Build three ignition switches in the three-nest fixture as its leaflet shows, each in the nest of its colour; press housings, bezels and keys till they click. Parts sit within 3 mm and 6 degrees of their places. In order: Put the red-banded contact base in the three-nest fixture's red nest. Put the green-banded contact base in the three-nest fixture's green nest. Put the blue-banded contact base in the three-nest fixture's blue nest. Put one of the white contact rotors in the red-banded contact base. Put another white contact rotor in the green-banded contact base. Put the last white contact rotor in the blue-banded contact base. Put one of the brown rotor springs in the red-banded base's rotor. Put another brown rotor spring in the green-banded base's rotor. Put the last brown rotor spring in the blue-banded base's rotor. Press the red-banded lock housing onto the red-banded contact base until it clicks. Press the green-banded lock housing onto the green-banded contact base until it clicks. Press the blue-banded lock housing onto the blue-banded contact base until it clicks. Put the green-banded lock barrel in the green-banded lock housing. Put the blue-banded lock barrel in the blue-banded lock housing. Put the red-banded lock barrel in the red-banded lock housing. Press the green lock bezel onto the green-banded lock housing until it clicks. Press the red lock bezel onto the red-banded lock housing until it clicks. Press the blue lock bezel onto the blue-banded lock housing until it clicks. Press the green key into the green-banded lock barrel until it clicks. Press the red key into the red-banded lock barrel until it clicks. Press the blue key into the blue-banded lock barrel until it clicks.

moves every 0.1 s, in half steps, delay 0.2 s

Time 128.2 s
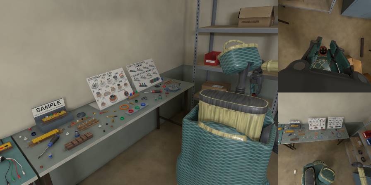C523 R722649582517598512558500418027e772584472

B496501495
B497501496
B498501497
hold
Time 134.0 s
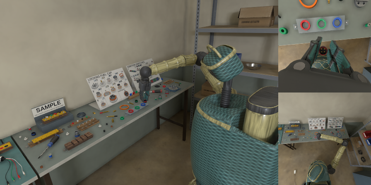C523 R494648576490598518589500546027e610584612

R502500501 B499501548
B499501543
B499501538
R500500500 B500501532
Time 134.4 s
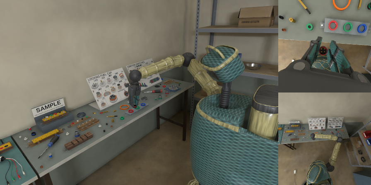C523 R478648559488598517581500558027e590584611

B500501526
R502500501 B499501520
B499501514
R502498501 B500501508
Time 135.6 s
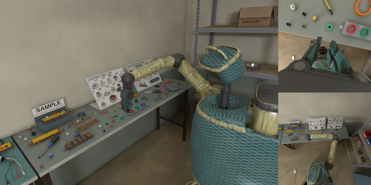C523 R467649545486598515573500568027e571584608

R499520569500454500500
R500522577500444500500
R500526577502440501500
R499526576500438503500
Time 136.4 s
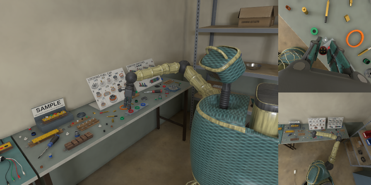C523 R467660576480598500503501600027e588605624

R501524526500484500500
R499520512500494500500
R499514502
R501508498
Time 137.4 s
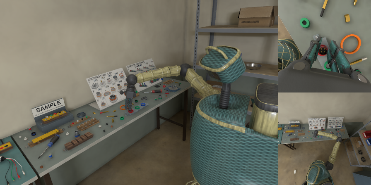C523 R467666583479598497488500599027e590610627

hold
R501500498
R504500498
R506502499
R507506500
R506508499
R503508500
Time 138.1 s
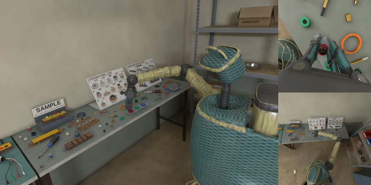C523 R468667583479598497488500599027e591610627

R501508498
R501508498
R500508500
R500510500
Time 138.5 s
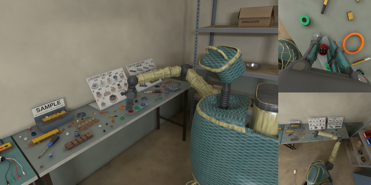C523 R468669583480598497488500599027e592611627

R498508499
hold
hold
R501500498502500501513
hold
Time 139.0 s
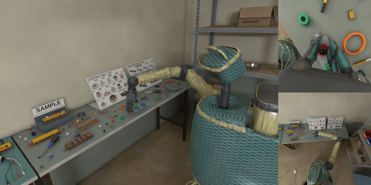C523 R468671583480598497488500599027e591612628

R498500499
hold
hold
hold
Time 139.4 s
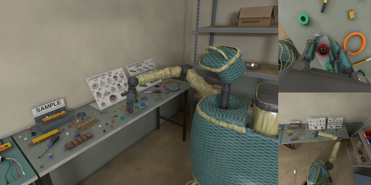C523 R468671583479598498488500599040e591611628

R502482501
R502468507498502499503e507494500
R515464533500514497500e518494503
R530474564500528493500
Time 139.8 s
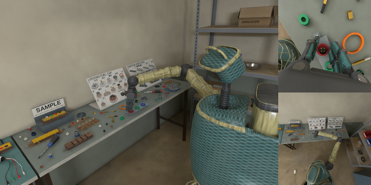C523 R468668583479598498488500599041e592611627

R542482585500540490500
R545490590499548487500
R546496593498554486500
R544500595498558486500
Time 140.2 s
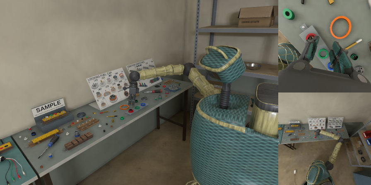C523 R477663600486599502517500598043e601609629

R539498598497558488500
R532500595496554489500e516508505
R510502584494544491500
R489504569496534492500
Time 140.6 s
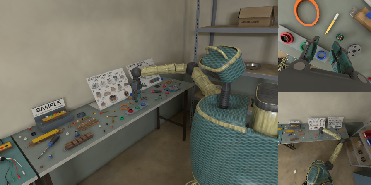C523 R485663619495600503553501585043e606608630

R478512543499522494500
R482518521501512498500
R490518507
R496514502
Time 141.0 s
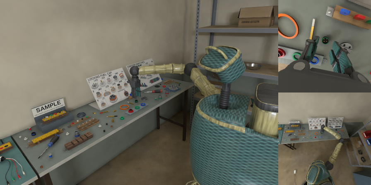C523 R483665632500600500571500571043e603610630

R498508499
hold
R500500497
hold
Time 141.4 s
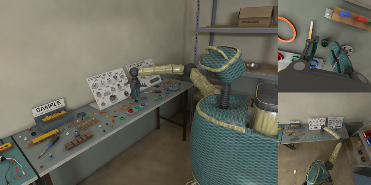C523 R482667633500600500571500570043e602611630

hold
R501510498
R502520497
R502526497
R501524498
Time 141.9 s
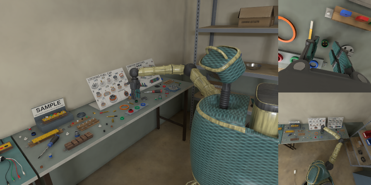C523 R482669633500600500571500570043e602611630

R500520500
R500514500
hold
hold
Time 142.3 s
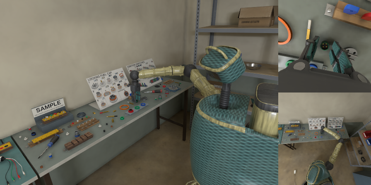C523 R482674633500600500571500570043e602613630

hold
R500500497500500500478
hold
hold
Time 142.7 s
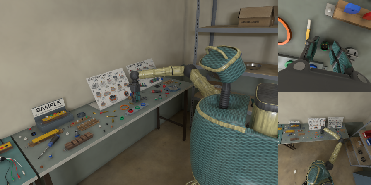C523 R482675633500600500571500570039e602614631

R500498500
hold
R500498500500500500494
hold
hold
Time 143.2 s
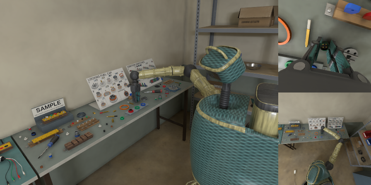C523 R482675633500600500571500570025e602614631

R500482497
R500464490500502500500
R498452466500506500500
R497452440501510498500
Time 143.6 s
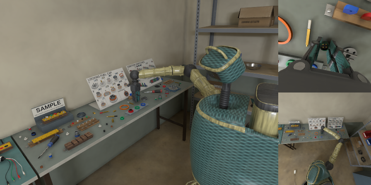C523 R482672633500600500571500570025e602613630

R497468416501514498500
R498486402498516499500
R499500407498514499500
R496506420497512500500e490498497
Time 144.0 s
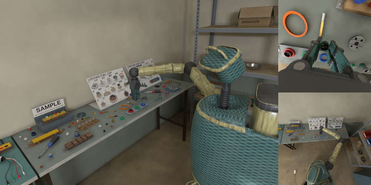C523 R482664618500600501577499563025e601607629

R498508442497508500500
R498512462
R498512479500502500500
R500512490
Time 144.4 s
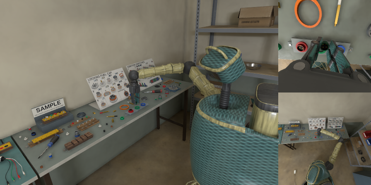C523 R482666602500600500582500557025e598606628

R501508496
hold
hold
R500498500
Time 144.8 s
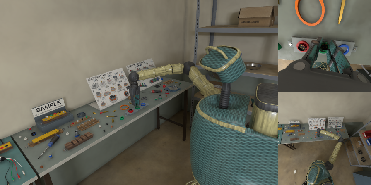C523 R482668600500600500582500557025e598606628

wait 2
R501500498
R505500494
R506500489
R504500491
R506502492
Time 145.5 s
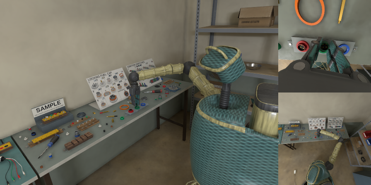C523 R482668600500600500582500557025e598606628

R507502490
R507502490
R506502492
R505504494
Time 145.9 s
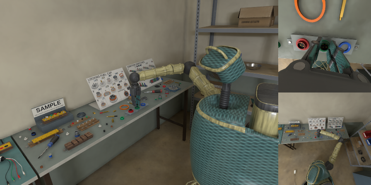C523 R484668598500600501582500557025e599606628

R505506494
R504508495
R501508498
R500508500
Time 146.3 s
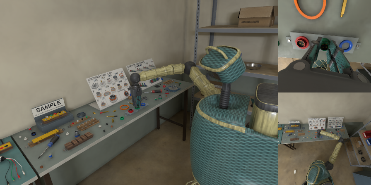C523 R485669597500600501582500557025e600607628

R498510499
R500510497
hold
hold
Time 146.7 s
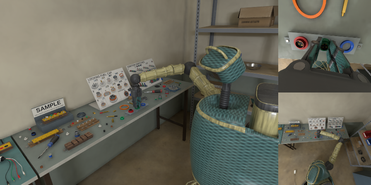C523 R485671597500600501582500557025e600607628

R500500500
hold
hold
R500500500500500500513
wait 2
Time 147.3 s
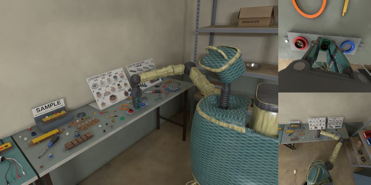C523 R485672597500600500582500557026e600607628

hold
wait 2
R500484497
R498466499
R500444500
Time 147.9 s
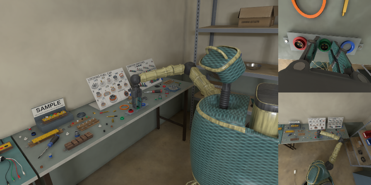C523 R485672597500600500582500557038e600607628

R500428500
R500422497
R498424499
R498440499
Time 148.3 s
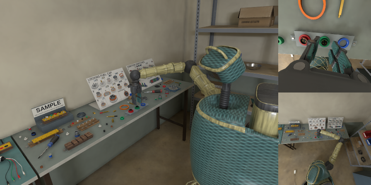C523 R485659597500600500582500557039e601601626

R500460500e498490496
R500480500
hold
hold
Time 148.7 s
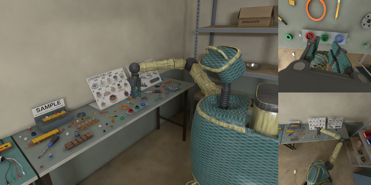C523 R485647597500600500582500557038e601598625

hold
B501500502
B504500506
B509500513
B514500520
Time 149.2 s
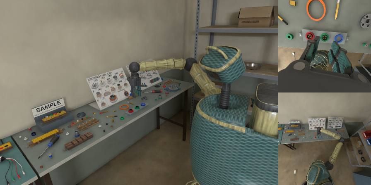C523 R484647596500600500582500557039e598598626

R497502498 B518500527
B522501534
R497500498 B527501541
B531501545
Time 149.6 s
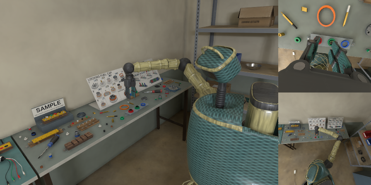C523 R468647590500600500578500563039e577598628

B535502551
B538502558
R496500495 B542502562
B545503566
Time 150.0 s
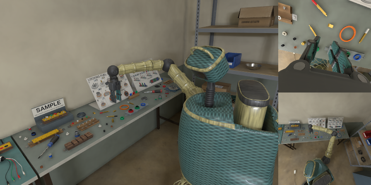C523 R436647574500600500567500574039e536598628

B547503571
B549503574
B551504577
B553504579
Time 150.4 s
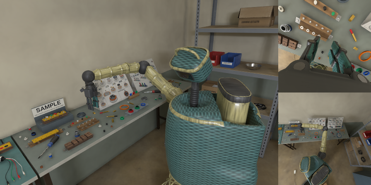C523 R395647544500600500550500586039e480598616

B555504579
R500500497 B554504580
B554504582
B555505582
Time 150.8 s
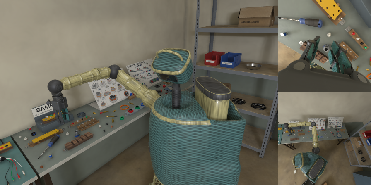C523 R361647504500600500531500595039e436598598

B555505581
B553504577
B551504575
B550504574
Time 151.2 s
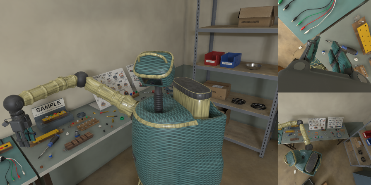C523 R331647443500600500502500600039e371598548

B548504571
B545504567
B542503562
B540503557
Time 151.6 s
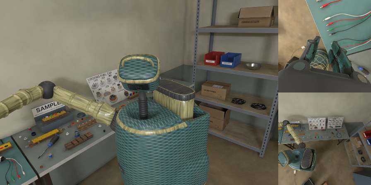C523 R321647389500600500479500598039e336598501

R502500501 B537503554
R500502500 B532502547
R502496504 B528502540
B524502534
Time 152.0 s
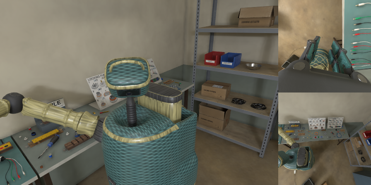C523 R321647346500600500462500593039e316598461

B519502526
B515501520
R502496504 B511501514
R500498503 B506501508
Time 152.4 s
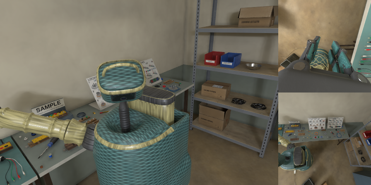C523 R325647322500600500453500588039e309598439

hold
R500498503 B500501498
B500501492
B499501485
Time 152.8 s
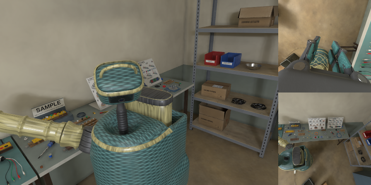C523 R325647318500600500452500587039e308598437

B499501477
R500496503 B500501471
B500501465
R499500502 B500501458
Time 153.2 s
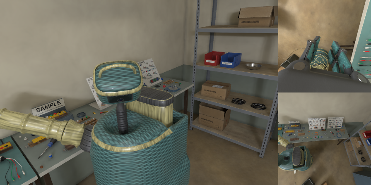C523 R319647328500600500457500590039e309598449

B500501452
B500501447
B501501442
R502500501 B501501438
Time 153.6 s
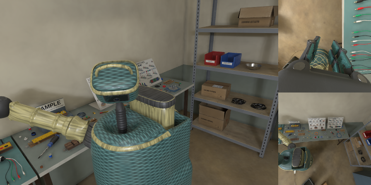C523 R306647352500600500469500595039e314598474

B500501433
B500501430
B501501427
B501501424
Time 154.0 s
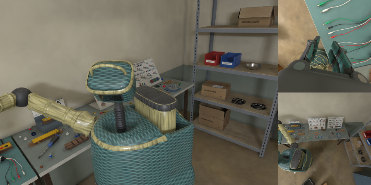C523 R296647383500600500486500599039e322598499

R500500500 B501501421
B501501420
R501498498 B501501418
B501501417
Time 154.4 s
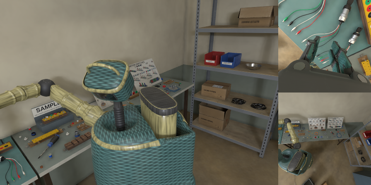C523 R290647434500600500512500599039e350598543

B501502416
B501502416
B501502419
B501502420
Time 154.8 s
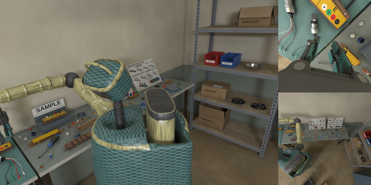C523 R298647483500600500538500593039e384598574

B501502421
B502502424
B502502426
B501502428
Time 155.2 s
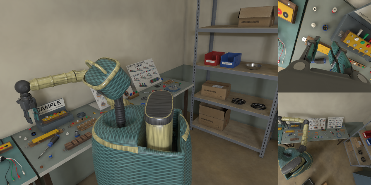C523 R318647527500600500559500581039e423598593

B502502432
B502502438
B502502440
R501498498 B502503446
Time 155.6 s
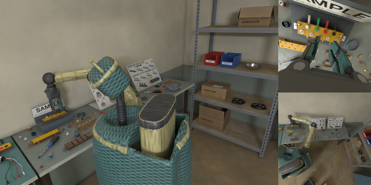C523 R343647560500600500575500566039e459598602

B502503450
B502503456
B502503462
B502503467
